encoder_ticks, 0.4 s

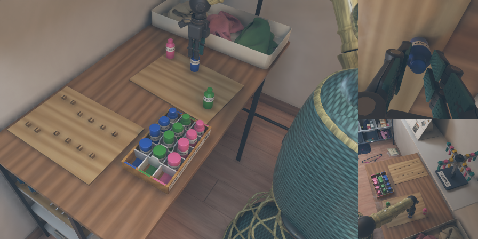R joints 140 24 27 104 -45 -54 29, 737 -186 906, 0 0 -100, 16 -99 0, 30. Torso joints 498. Camera 58 753 1726, 42 -53 -74, -76 -65 3
3643,2323,2360,3231,1540,1430,2377,30,498

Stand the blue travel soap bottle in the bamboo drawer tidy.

3642,2322,2361,3230,1541,1430,2377,13,498
